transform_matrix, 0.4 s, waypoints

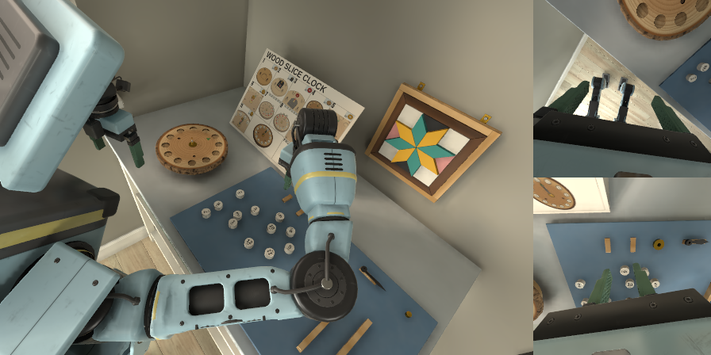R 528 -429 104, 0 1 -100, -25 -97 -1, 38. L 370 -18 161, 0 0 -100, 0 -100 0, 110. Base. Camera 62 -487 624, 66 20 -73, 41 -91 12
right matrix: 0.969 -0.247 -0.003 0.528 -0.247 -0.969 0.009 -0.429 -0.005 -0.008 -1.000 0.104; gripper: 0.038
left matrix: 1.000 0.000 0.000 0.370 0.000 -1.000 -0.001 -0.018 0.000 0.001 -1.000 0.161; gripper: 0.110
base: 0.000 0.000 0.000

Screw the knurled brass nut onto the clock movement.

right matrix: 0.980 -0.199 -0.002 0.515 -0.199 -0.980 0.006 -0.513 -0.004 -0.005 -1.000 0.072
left matrix: 1.000 0.000 0.000 0.370 0.000 -1.000 0.000 -0.017 0.000 0.000 -1.000 0.161
